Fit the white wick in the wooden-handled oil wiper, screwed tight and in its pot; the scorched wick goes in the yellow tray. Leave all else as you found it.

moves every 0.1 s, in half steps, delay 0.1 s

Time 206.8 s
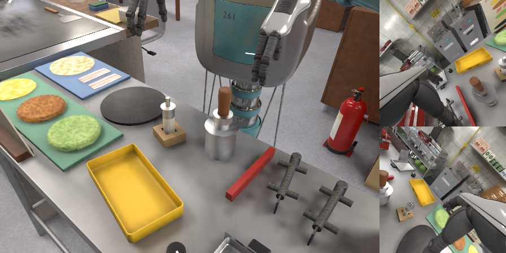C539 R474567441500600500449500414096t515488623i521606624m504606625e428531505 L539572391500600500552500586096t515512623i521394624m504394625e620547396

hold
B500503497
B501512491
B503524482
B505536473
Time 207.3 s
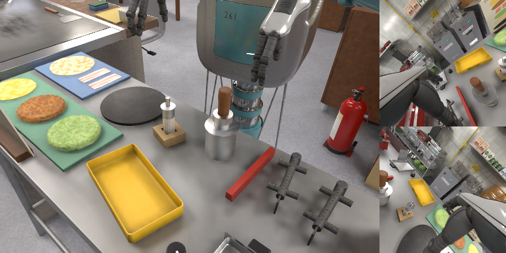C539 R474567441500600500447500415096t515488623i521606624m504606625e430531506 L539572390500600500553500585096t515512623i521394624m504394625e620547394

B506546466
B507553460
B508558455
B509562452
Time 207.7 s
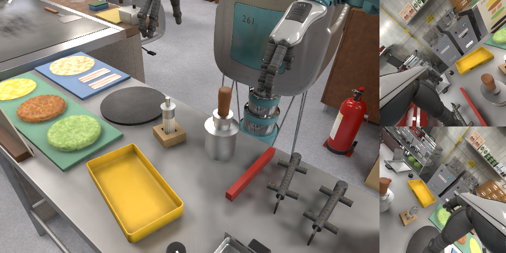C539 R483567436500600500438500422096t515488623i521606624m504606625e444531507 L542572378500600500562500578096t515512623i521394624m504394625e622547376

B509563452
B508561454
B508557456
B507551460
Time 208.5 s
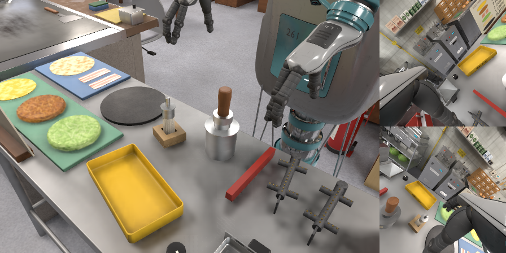C539 R500567424500600500421500439096t515488623i521606624m504606625e480531502 L543572354500600500579500561096t515512623i521394624m504394625e620547332

hold
hold
hold
hold
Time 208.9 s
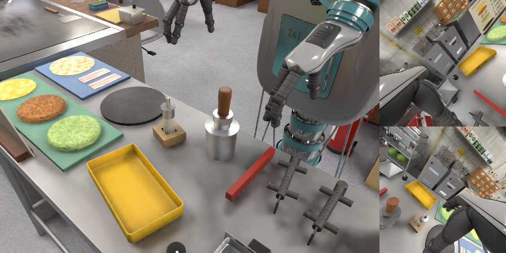C539 R500567425500600500420500440096t515488623i521606624m504606625e482531502 L542572354500600500580500560096t515512623i521394624m504394625e620547329

hold
Rm500497500
Ri498500500m500480497
Ri496500500m500453483
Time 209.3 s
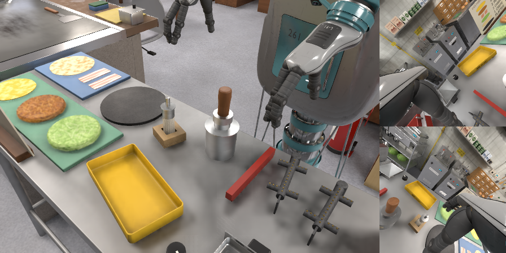C539 R500567425500600500420500440096t515488623i521606624m504604625e482531502 L543572354500600500580500560096t515512623i521394624m504394625e620547329

Ri495500500m502445459
Rm502461455
Ri498500500m502485468
hold
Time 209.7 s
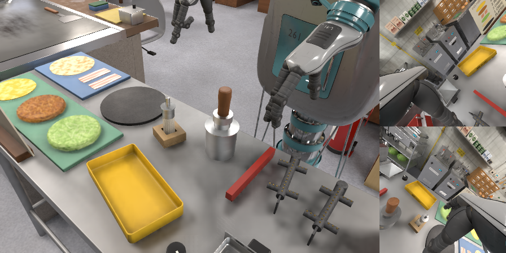C539 R500567425500600500420500440072t515488623i516604624m506545582e482531502 L543572354500600500580500560096t515512623i521394624m504394625e620547329

hold
hold
Rm500500499
Li501500500
Li502500500m501500500
Li502500500m502500500
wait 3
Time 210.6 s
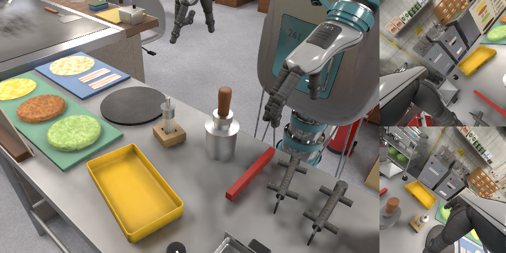C539 R500567425500600500420500440072t515488623i516605624m506544574e482531502 L543572354500600500580500560096t515512623i523394624m506394625e620547329

hold
R501510498495500495500t500501500i500499500 L494502510500510500500t500499500i501503501m500501500
R504520493487500491500t500506502i500494502 L490506517500526500500t500494501i501510501m500507500
R506530490480502487500t500512501i500489501 L487506522500550500500t500489501i500514501m500512500
R509538487475502482500t500515501i500485501 L487506522500570500500t500485501i500512500m500512500
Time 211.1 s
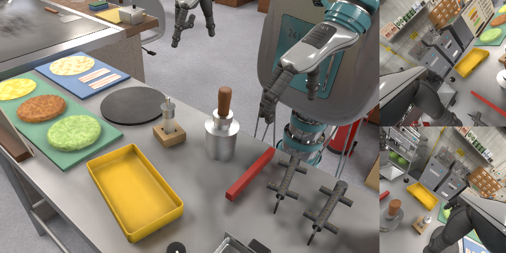C539 R501570423505600494420500440067t515491624i516602625m506544574e482533503 L541573356501600500587500549093t515508624i524402626m506398625e620548329

R511544485472502480500i500488500 L485508529500586500500t500487500i500511500m500512500
R511546485472502478500t500510500i500490500 L479510537500598500500t500488500i500511500m500512500
R509546485470500479500t500512500i500489500 L477512539502602499500t500487500i500511500m500512500
R508546483470500479500t500505500i500496500 L475512540502602499500t500487500i500511500m500512500
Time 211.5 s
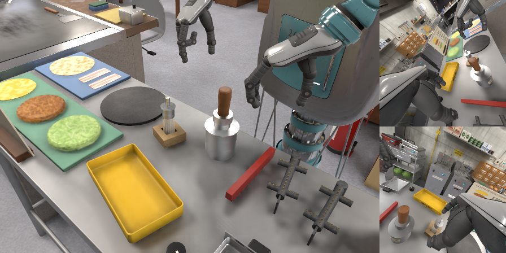C539 R504579419519595474419500441043t515507625i516585626m506544574e481543510 L538574363501600500599499486061t515492624i524417626m506414625e622551329

R510548483470502479500t501517498i501484498m500500498 L476512542501602502500t500489500i500505500m500512500
R511548485470502479500t500501500i500497500m500499500 L476514542501602502500t500498500i500506500m500505500
R511548485470502479500i499499500 L476514542500602500500t500498500m500504500
R511548485470502479500t499497500i499505500m500500501 L476512543500604500500i500502500e401502534
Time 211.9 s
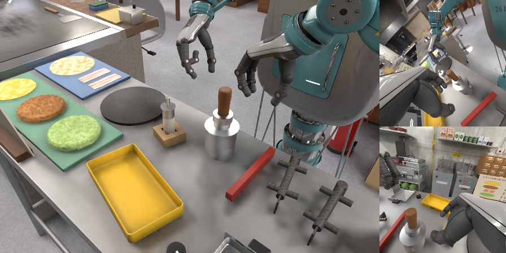C539 R506589415532583454419499442027t516517624i516575625m506543574e483554519 L532577372501600500564500423041t515481624i524426626m506426625e610556332

R511548485470502479500 L476512543498604501500t500489498i499505499m500507498e398494543
R510548483470502479500t500501500i500501500 L476512542498602501500t500499500i500501500m500501500e395494556
R510548483472502478500 L476512542500602500500t500501500e399478564
R512548484472500478500 L476512543500602500500t500503501i500498500e410448565
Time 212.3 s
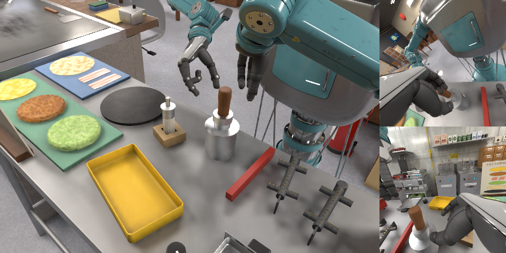C539 R509598411543565438418499443030t515515624i515578625m506544574e487565524 L528580381501600500493500400032t515477624i523429625m506429625e589556341

R513542486475500482500e544588517 L479510537499594502500i500499500e424432563
R509536487478502485500e558604518 L481510532499586502500e434434565
R506530490482504488500e557586514 L483510529500586500500e439438576
R502524493487502491500e541556508 L480510532500594500500e439438590
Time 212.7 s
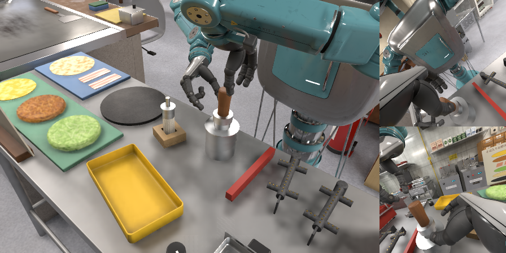C539 R511606407550548427417500444031t515515624i515578625m506544574e495582528 L523582389500600500432500427036t515479625i524428625m506428625e572544355

R501516498492502494500e526532504 L481508532499594502500e451434596
Re513516503 L486506524499588502500e467438585
L491504515500572500500e480454567
L493504512500548500500e485478545
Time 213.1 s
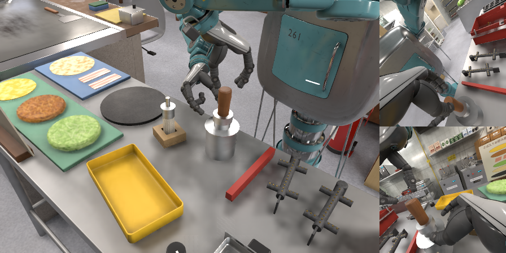C539 R512608407551542425417500444031t515515624i515578625m506544574e501590529 L520583394500600500403500477035t515479625i524428625m506428625e561531373

L492504510500526500500e493488529
L495502505500512500500e499496513
hold
hold
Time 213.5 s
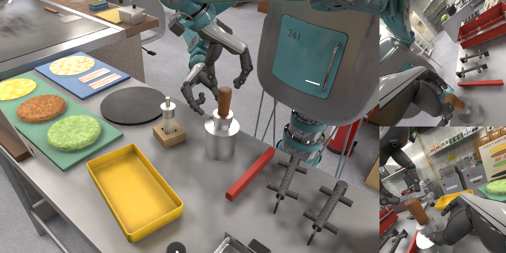C539 R512608407550542425417500444031t515515624i515578625m506544574e502590529 L519584396500600500400500502035t515478625i524428625m506428625e559528381

L500502500
R501502498 L500504500
R509506487 L501512504
R519512477 L500524506e498522494
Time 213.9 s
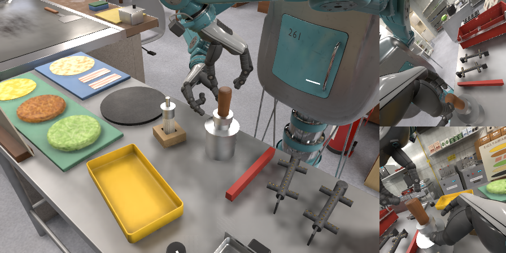C539 R512608406550542425417500444031t515515624i515578625m506544574e502590529 L519584396500600500400500501035t515478625i524428625m506428625e559528380

R523516471e525546471 L499532504500498500500e495534489
R521518470t500503500i500497500e530546472 L501536502t500496500i500503500m500503500e497536488
R520514474t500505500i500495500e528536474 L501534502t500494500i500505500m500505500e498528492
R517512479t500505500e523530477 L500528500i500505500e498524494
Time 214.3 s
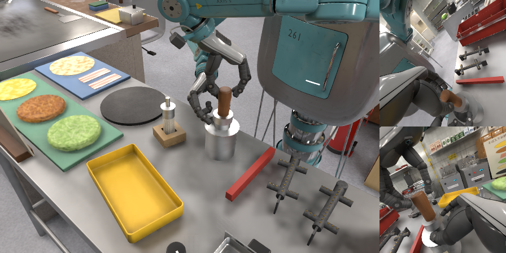C539 R517612400551542425417500444029t515516625i515577625m506544574e506598523 L519591397500600500400500501032t515477625i524429625m506429625e559533379

R507508488t500505500i500495500e515518488 L500516500t500498500i500505500m500505500
R503504495t500504500i500501500e505506497 Lt500501500i500501500m500505500
Rt499500500i500499500 Lt500498500i500501500m501500500
R500500500t500508498i501491498m500500499 Lt501489497i499505498m500503498
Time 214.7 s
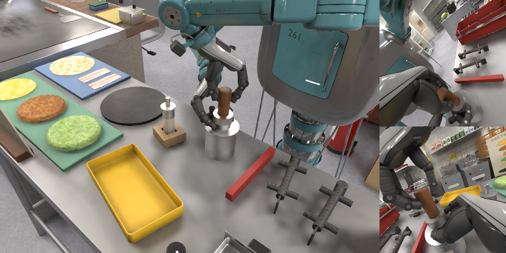C539 R518613398551542425417500444023t515521625i515575625m506544574e509602520 L519594397500600500400500501027t515476625i524433626m506434626e558537378

Rt501516496i502481496m500500497 Lt501480495i499509498m500506497
Rt502523494i503476494 Lt501482495m500507497
Rm500500497 Li499509498
Rt502524494m500500497 Lt502483495m500508497
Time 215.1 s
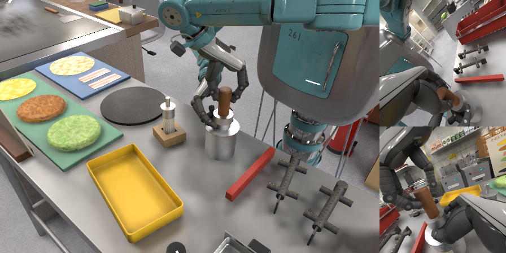C539 R518613398550542425417500444020t515522624i516571625m506544571e509602520 L519594397500600500400500500024t515473624i524433626m507434625e558537378

Rm500500497 Lt502482495i499510497
Rm500500497 L500500500500494500500
L500500500501484502500t502481494e503514487
Rm500500497 L500500500501472502500t502480494i498510497m499509497
L499500498500460500500t503480494e507520480
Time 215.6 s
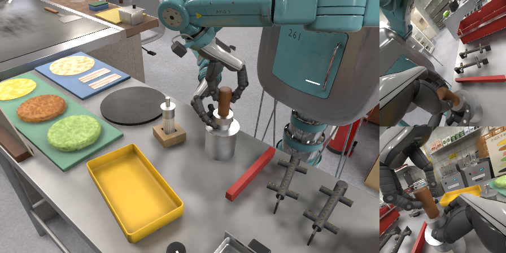C539 R518613398550542425417500444020t515522624i516572625m506544568e509602520 L519594397500600500400500495023t515473624i525434625m507434625e559538377

Rm500500497 L500500500500446500500
L500500500500432500500
L500500500500416500500
Rm500501498 L500500500500402500500t504479493i498511497e546504424
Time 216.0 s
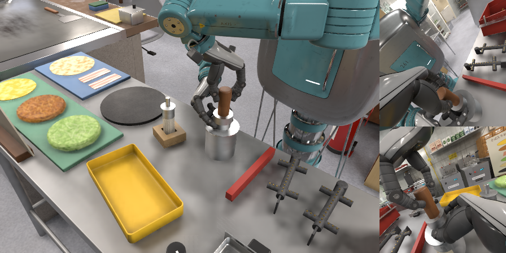C539 R518613398551542425417500444020t515522624i516572625m506544564e509602520 L519594397500600499409500458023t514472624i524434625m506435625e561541371

L502500499500394500500t504478493m500509497
L502500499502390499500t504476492i498512496m500509496e572492411
L500500500502388501500
L500500500502388501500e584476424
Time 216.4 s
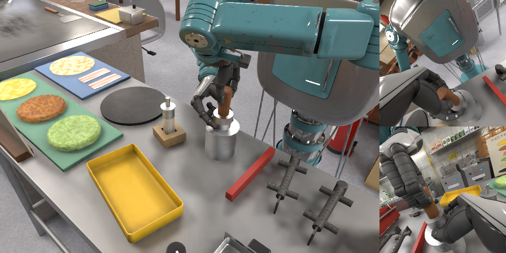C539 R518613398551542425417500444021t515522624i516572625m506545562e509602520 L519594397500600499462499407023t515472624i524434625m506435625e572541354

L502500499502390501500
L502500499500392500500e570446459
L501498502501402502500
L501498502501420502500e530420505
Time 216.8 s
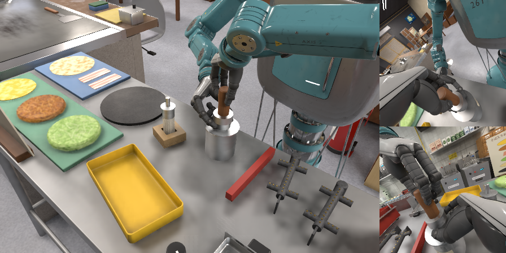C539 R518613398551542425417500444021t515522624i516572625m506545562e509602520 L519594397501600499541499409023t515472624i524434625m506435624e588534342

Rt503523493 L501500502502432501500
L499500502502436501500e500400546
L501500502500442500500
L502500501500448500500e489426554
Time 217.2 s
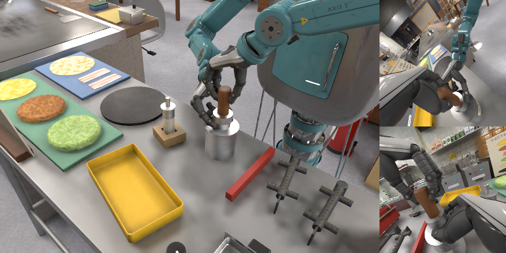C539 R518613398551542425417500444021t515522624i516572625m506545562e509602520 L519594397500600500582500443023t515472624i524434625m506435625e592515346

L502500501500452500500e495476520
L500500500500452500500e497514490
L498502499500442500500e489536482
L498500501500418500500
